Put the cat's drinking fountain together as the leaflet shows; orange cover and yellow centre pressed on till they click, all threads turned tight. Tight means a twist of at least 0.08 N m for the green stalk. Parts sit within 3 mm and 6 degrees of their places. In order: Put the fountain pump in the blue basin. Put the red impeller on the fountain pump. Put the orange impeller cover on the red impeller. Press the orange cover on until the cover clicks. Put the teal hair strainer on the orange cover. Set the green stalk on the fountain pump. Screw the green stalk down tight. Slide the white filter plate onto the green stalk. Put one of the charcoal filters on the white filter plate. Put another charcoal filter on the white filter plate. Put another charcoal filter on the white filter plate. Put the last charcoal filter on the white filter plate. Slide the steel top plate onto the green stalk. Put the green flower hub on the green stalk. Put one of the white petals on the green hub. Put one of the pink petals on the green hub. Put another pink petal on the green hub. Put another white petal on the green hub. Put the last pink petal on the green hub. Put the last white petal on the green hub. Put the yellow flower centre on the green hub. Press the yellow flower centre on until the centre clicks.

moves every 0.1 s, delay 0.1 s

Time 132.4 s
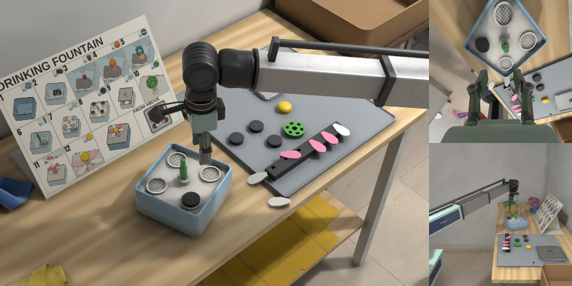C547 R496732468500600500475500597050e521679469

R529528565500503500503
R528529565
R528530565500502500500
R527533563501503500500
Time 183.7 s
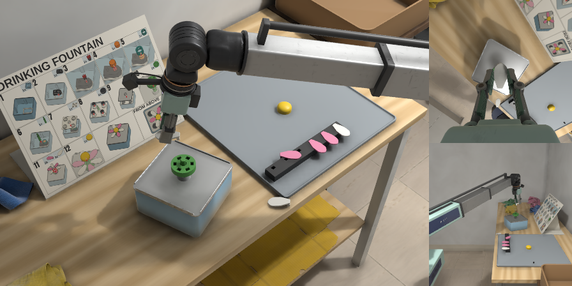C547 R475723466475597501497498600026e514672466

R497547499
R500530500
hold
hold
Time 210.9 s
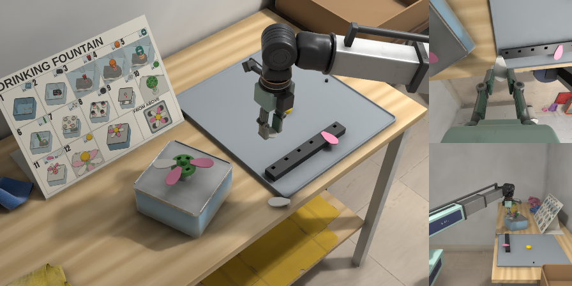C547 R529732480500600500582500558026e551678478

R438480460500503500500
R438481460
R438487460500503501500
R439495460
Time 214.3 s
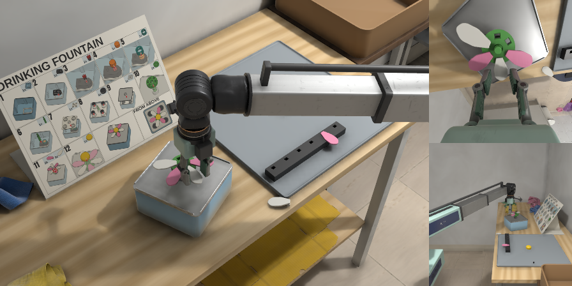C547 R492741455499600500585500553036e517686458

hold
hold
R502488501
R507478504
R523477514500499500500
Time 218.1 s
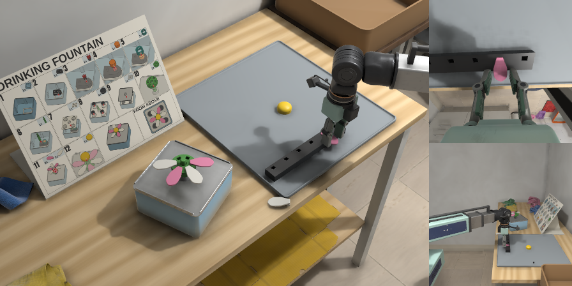C547 R577767509500600500576500565036e602709504

hold
hold
hold
hold
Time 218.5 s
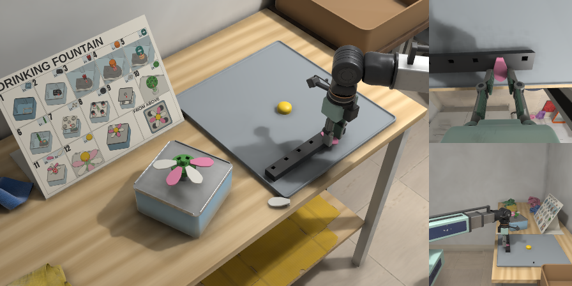C547 R577767509500600500576500565026e602709504

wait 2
R500486500
R499471499500499500500
R492457497500492500500
R482452494500482500500
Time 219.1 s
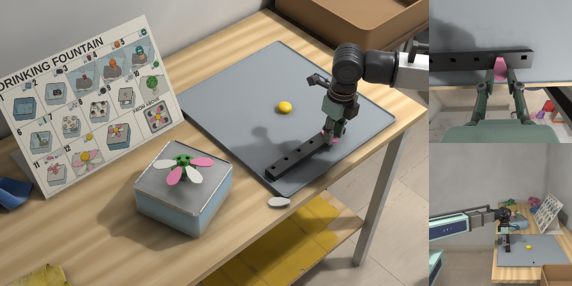C547 R577762509500600500576500565026e601704504

R465457489500469500500
R452465485500459500500
R443472482500453500500
R440477480500450500500
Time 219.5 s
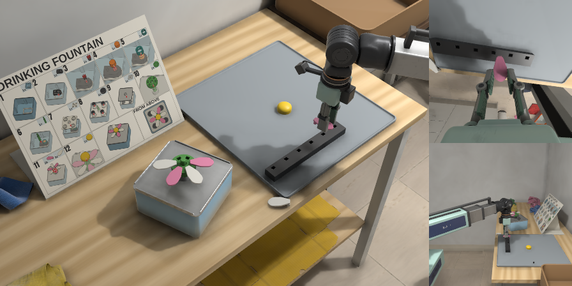C547 R569750507500600500557500582026e594696502

R440479480500449500500
R440480480500448500500
R440480480500447500500
R440480480500447500500
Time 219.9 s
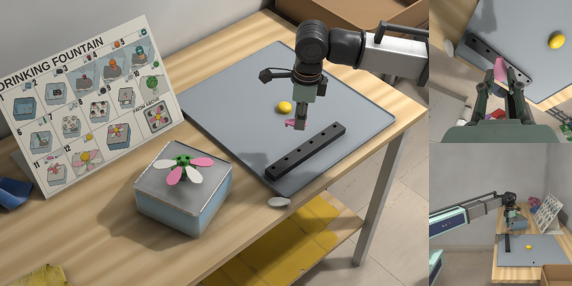C547 R551743501500600500508500600026e575689497

R440480480500447500500
R440480480500448500500
R440480481500448500500
R440480480499448500500
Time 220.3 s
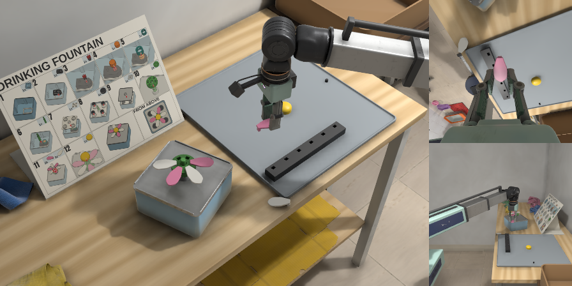C547 R530737494500600500448500585026e552682491

R440480480499448500500
R439480480499447500500
R438480480500447501500
R437480479500448501500
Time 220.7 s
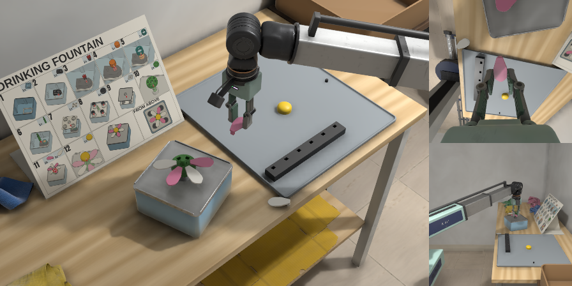C547 R514731489501600500414501551026e539678487

R437483480500448501500
R439486480500448500500
R444493481500447500500
R450501483500449500500
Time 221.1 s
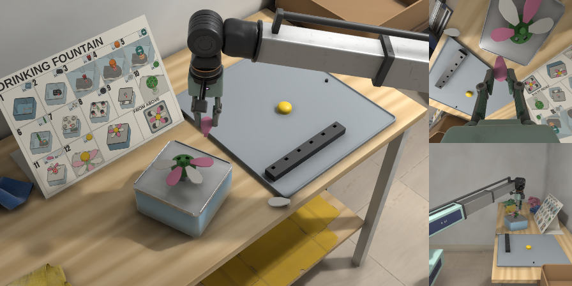C547 R495726482500600500400500499026e520673482

R459514487500458501500
R466525490500470501500
R477530493500482500500
R487528495
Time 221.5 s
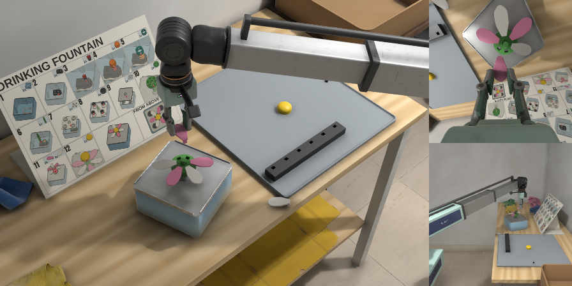C547 R481728478500600500412500453026e506675478

R495520498
hold
hold
R500501500
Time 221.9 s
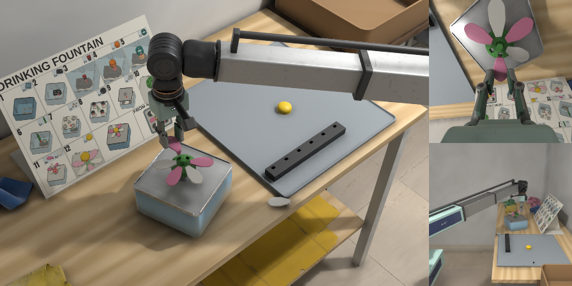C547 R478735476500600500416501446026e503681476

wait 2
R499501499499499500500
R499503499499497501500
R498505498499496501500
R498506499
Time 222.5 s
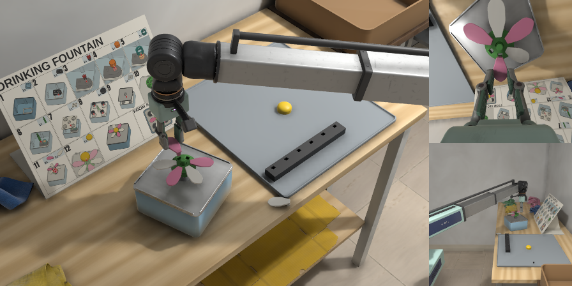C547 R478736476500600500416500446026e503682477

R499506499500498500500
R499507499
R500507500
R500507500
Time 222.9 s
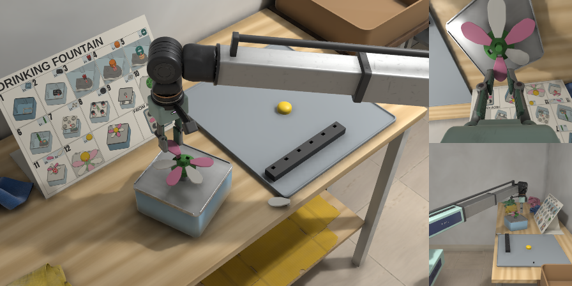C547 R477738476500600500418500443026e502683476

R500507500
R500507500
R500506500
hold
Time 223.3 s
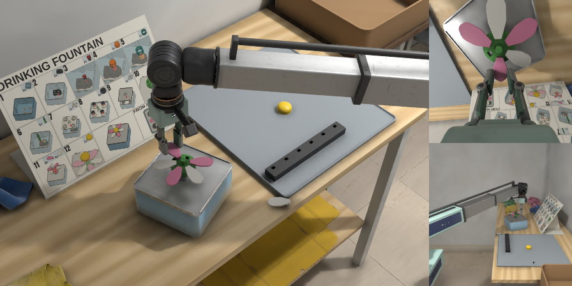C547 R477740476500600500418500443026e502685476

hold
hold
hold
R502500501500504500500
R503500502500508500500
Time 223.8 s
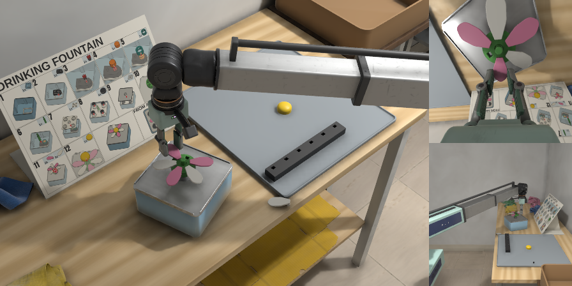C547 R477741476500600500418500443026e502686476

R503500502500509500500
R502500501500506500510
R501500500500503500507
hold
